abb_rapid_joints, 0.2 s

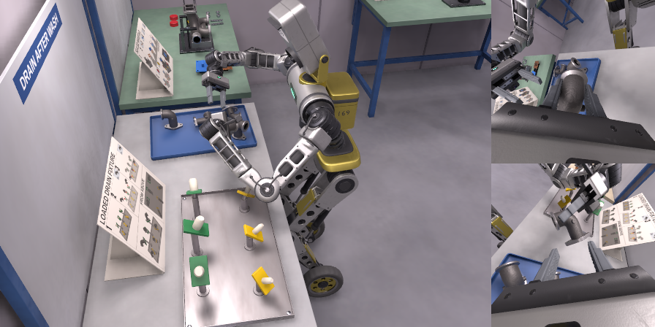R joints 58 57 -45 114 -62 65 -81, 404 -97 227, 4 86 -50, 76 30 58, 55. L joints 50 28 -37 104 -70 90 -120, 363 16 187, -37 -77 -52, -9 58 -81, 40. Torso joints 349. Base. Camera 435 1419 1176, -7 -76 -64, -99 11 -3
T_ROB_R: MoveAbsJ [58.4,57.0,-44.6,114.2,-61.8,64.7,-81.5], vmax, fine, tool0;
T_ROB_R: g_MoveTo 55.4;
T_ROB_L: MoveAbsJ [50.4,28.0,-37.0,103.8,-70.5,90.2,-120.4], vmax, fine, tool0;
T_ROB_L: g_MoveTo 39.7;
Set_torso [348.6];
Set_base [0.0,0.0,0.0];

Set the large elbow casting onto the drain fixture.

T_ROB_R: MoveAbsJ [55.8,65.7,-40.0,115.5,-57.0,63.2,-79.0], vmax, fine, tool0;
T_ROB_L: MoveAbsJ [52.0,30.6,-36.0,103.5,-70.3,89.7,-113.6], vmax, fine, tool0;
T_ROB_L: g_MoveTo 0.9;
